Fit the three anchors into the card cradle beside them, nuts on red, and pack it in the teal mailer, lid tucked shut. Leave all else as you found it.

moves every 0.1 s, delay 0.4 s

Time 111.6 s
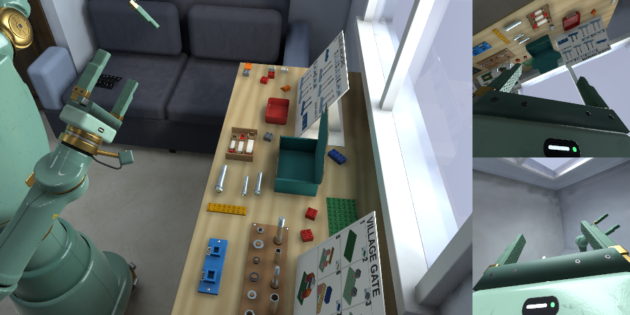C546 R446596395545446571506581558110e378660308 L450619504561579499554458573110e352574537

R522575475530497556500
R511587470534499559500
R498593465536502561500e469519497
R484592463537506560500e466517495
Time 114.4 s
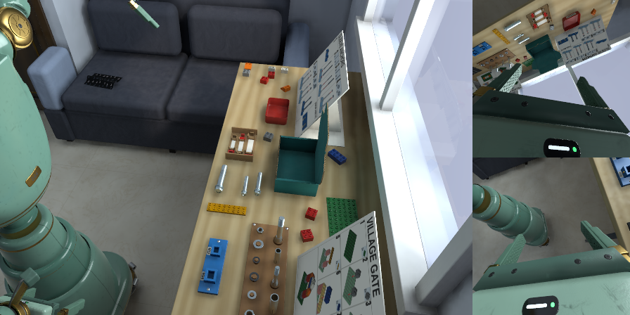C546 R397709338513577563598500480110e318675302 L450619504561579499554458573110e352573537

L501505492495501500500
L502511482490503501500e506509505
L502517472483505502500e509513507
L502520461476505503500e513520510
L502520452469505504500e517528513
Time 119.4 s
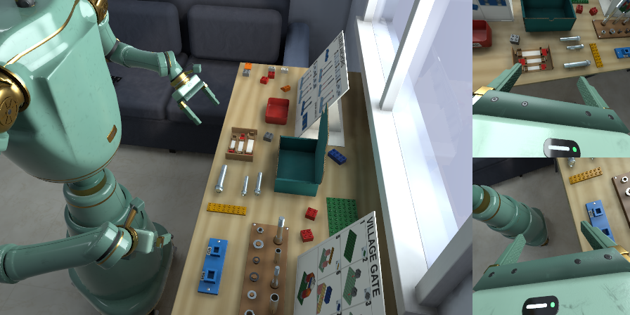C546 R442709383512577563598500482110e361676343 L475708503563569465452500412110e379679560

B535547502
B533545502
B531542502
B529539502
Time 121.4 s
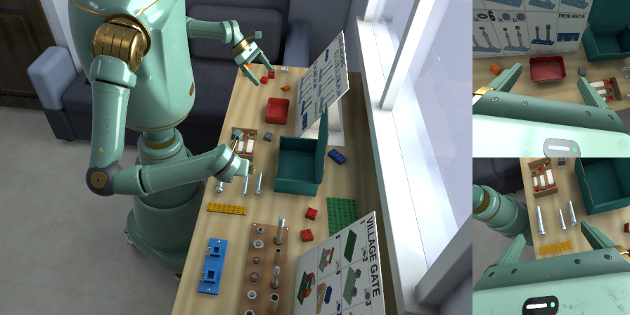C546 R495709438511577563599500484110e417676399 L525708558564570467454500411110e430679616

R512532507500499500460e511517520
R516541509500499500460e516521527
R517546511500499500467e518521529
R516543510e518517527
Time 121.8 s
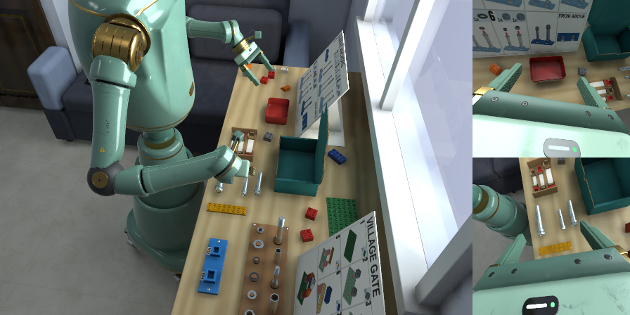C546 R496711439511577563599500484093e418676399 L525708558564569467454500411110e430679616

R510527506
hold
R500501500
hold
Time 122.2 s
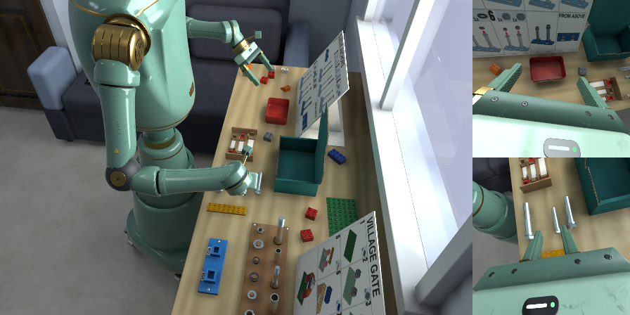C546 R503729443509576564599500486035e424684410 L525708558564570467454500411110e430679616

R501501502
R502511510
R503522518
R503527522
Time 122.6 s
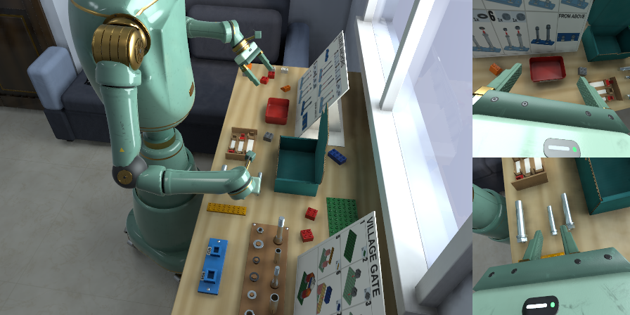C546 R504733444509576564599500485035e427687414 L525708558564569467454500411110e430679616

R503526522
R502518516500500500500
R501510509e503504511
hold
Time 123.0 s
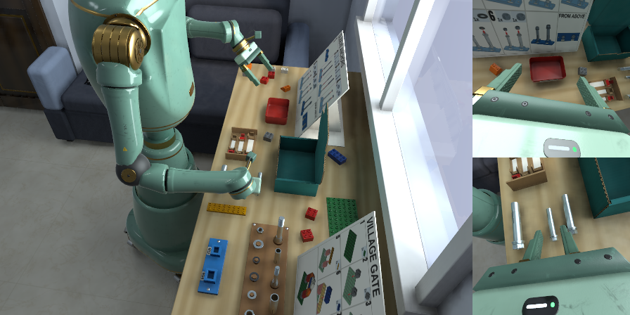C546 R505740449509576564599500485035e428688418 L525708558564570467454500411110e430679616

hold
hold
R500500500500500500465
hold
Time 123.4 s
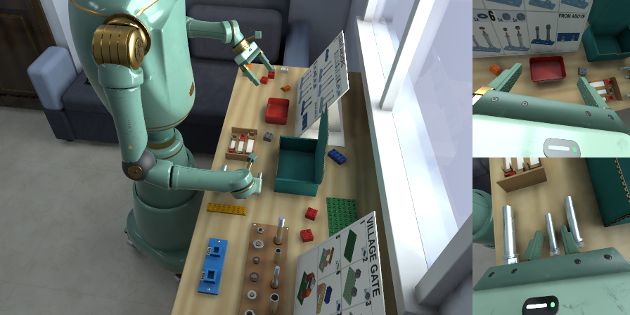C546 R506747455509576564599500486035e430691424 L525708558564570467454500411110e430679616

hold
hold
hold
hold
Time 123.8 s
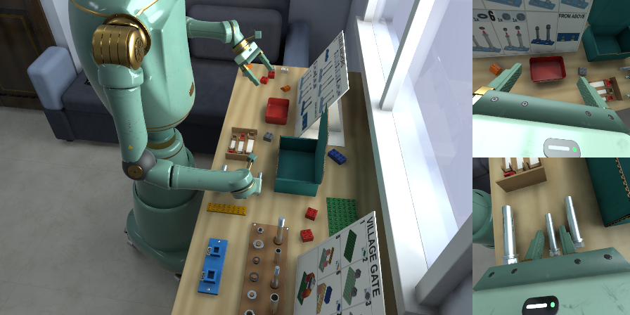C546 R506747455509576564599500486016e430691425 L525708558564569467454500411110e430679616

R499480501
R498463504
R493466518501500500500
R489479532502500500500e488503508
R486491541503500500500e486506519
R484499543e485507524
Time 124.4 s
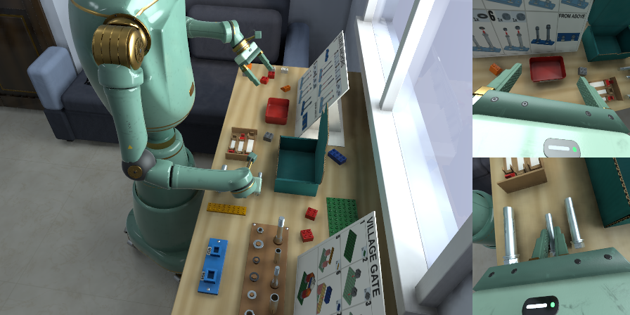C546 R506744455510576564599500485013e429691424 L525708558564570467454500411110e430679616

R483503544
R484503544502500500500
R484503543
R484503540e485503527
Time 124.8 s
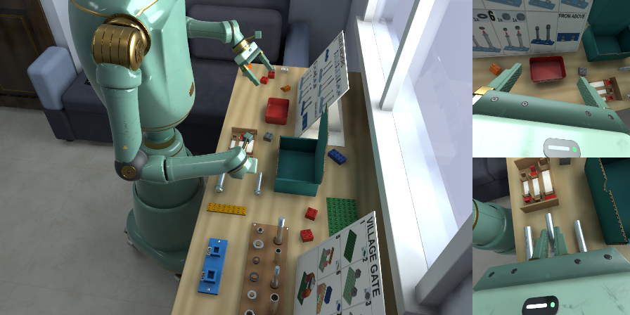C546 R502734467510575565599500485013e424691426 L525708558564570467454500411110e430679616

R490501526501501499500
hold
hold
hold
